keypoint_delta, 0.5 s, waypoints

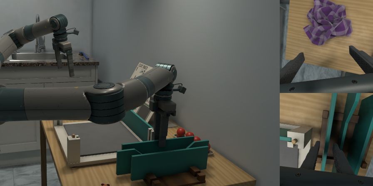R 98 469 1123, -1 100 0, 38 0 -93, 37. L -378 327 1691, 8 97 23, 62 13 -77, 128. Base. Camera 565, 1 25 97, 100 -5 0

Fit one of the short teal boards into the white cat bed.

R500536499514500468487500536 L500500500 B500500500
